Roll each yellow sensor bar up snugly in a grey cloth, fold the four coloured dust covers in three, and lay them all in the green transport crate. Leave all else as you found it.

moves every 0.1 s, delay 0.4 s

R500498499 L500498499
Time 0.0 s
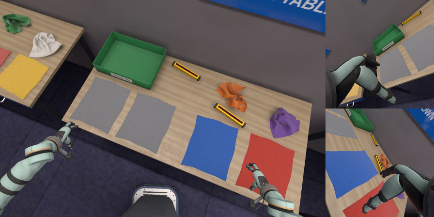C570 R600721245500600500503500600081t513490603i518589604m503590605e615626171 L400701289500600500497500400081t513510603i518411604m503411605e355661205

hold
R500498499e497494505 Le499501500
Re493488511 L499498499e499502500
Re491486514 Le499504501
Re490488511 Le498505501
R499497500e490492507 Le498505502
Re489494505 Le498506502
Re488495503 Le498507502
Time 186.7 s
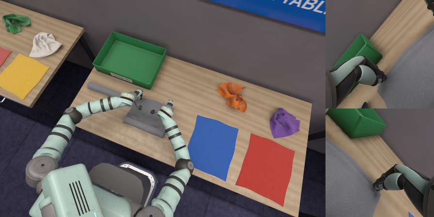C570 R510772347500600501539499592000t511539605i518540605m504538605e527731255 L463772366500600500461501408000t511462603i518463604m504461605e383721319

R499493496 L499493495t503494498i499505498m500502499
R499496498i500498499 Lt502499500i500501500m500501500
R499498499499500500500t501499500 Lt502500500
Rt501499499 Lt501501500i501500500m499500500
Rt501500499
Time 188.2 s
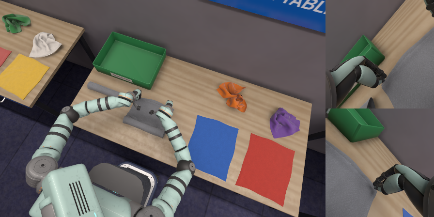C570 R509767345500600500539500592000t512539603i519543606m503541605e528731254 L462767364500600500461500408000t511463602i519459605m502459605e381720320

R501503501t500481502i500517502m498516502 L500502499t500518502i502483502m499486501
R501504502t500480501i500518501m499519501 L501504499t500519501i500481500m500486500
R501505502501501500500i499515500m501513500 L500505499m500487500
R501505501t501494500i499506498 L500505499t501506500i498493499
R501505500m502502499 L500505499m501495500
R501506500m501500499 L500505499
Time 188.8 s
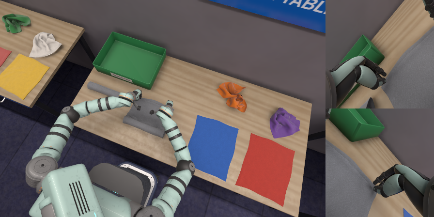C570 R509768345500600499539500592006t512530603i520549607m502549606e528731254 L462768364499600500461500408007t511471603i520452607m503452606e381720319

R500506499i499500500 L500505499
R500505499 L500505499i499501500
R500506499t500501500i499499500m500499500 L500506499t501499501m500501500
R499506498 L500506499
R499506498 L499506499
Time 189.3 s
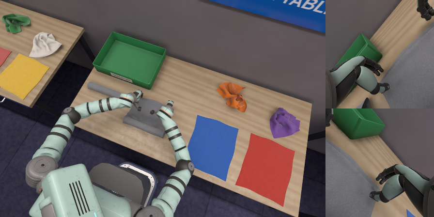C570 R510772346500600500539500592032t512517604i519561605m503561605e526732254 L463772364499600500461500408032t512483604i519438606m503439606e382722318

R500506499 L499506499
R500505499 L500505499
R499504499 L500504499
R499502499
L499501498
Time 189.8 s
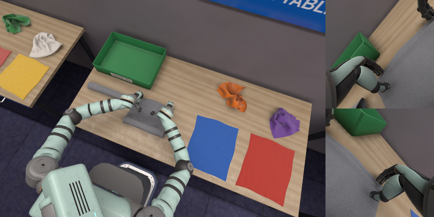C570 R510776346500600500539500592030t512518604i518561606m503560605e526733254 L463776364499600500461500408031t512482605i518439606m503439606e383724318

Rm501501500 L500501499499501500500i500500499m500500499
hold
Li500501499
Lt500500499m500499500
hold
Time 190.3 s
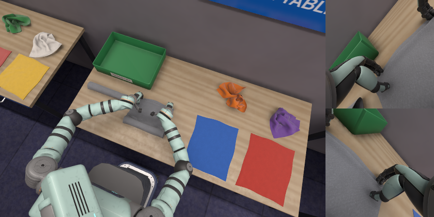C570 R510778346500600501539499592030t512518604i517561605m503560605e525733253 L463778364500600500461500408030t513482605i518439606m503440606e383724317

Rt501500501i501500500
Li500499501
Lt501495500i500502500m500501500
Rt501500500m499501500 Lt501491499i500504500m500502500
Rt500506500i500495500m499496500 L499501499t501486497i500508498m500504499
R500501498 L499501498t501486497i500509498m500505499
R499500497m500495500 L499501497t501489497i500508498m500505499
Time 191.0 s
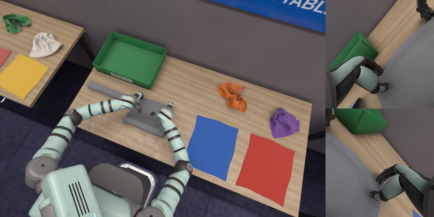C570 R510778346500600501539500592030t512518605i518560605m504561605e525733254 L463778364500600500461500408030t512482604i518440605m503440605e383724317

R499500497t500506499i500495500m500495500 L499501497i500505499m500504500
R499501497t500506499i500495500m500495500 L499501497t500496499i500504500m500503500
R499501497t501506500i500495500m500495500 L499500496t500497500i500504500m500503501
R499500497i500494500m500495500 L498500496t500497500
R499500496t500504500i500495500m500495500 L498501497t500496499i500504499m500503500
